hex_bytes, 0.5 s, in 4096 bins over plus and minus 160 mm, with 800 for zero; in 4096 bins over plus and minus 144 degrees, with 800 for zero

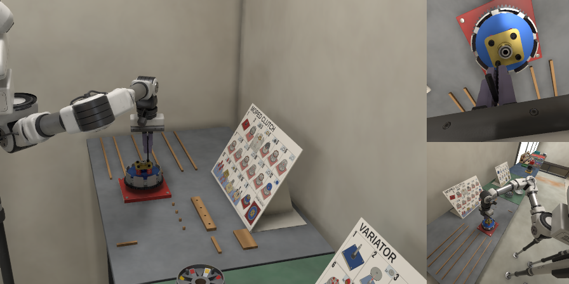R -205 756 1659, 0 100 0, -99 0 -16, 4. Base. Camera 903, 1 40 92, 100 -3 0

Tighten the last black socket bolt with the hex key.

7FE7F07D98027FC542FFF800800800
